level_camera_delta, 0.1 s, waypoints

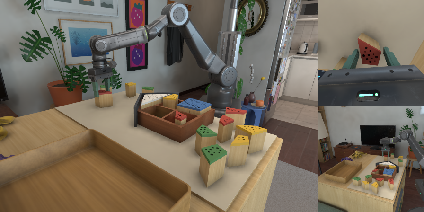R -269 274 915, 0 100 0, -49 0 -87, 64. Base. Camera 354, 1 35 94, 100 -2 0

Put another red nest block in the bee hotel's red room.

R500500499500500500460 B500501500
